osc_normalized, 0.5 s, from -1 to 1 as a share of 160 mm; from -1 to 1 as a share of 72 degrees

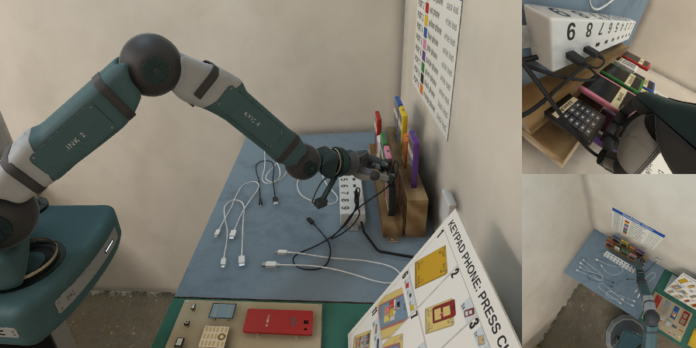R 724 376 135, 94 -12 -31, 10 99 -7, 0, tips 16 36 106, 19 55 109, 6 45 64. Base. Camera 601 -485 606, -19 87 -46, 98 16 -11

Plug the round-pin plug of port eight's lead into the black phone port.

[-0.001, 0.002, 0.002, 0.000, 0.000, 0.000, 0.77, -0.006, -0.101, 0.037, -0.017, 0.105, 0.040, 0.000, -0.004, 0.037, 0.000, 0.000, 0.000]
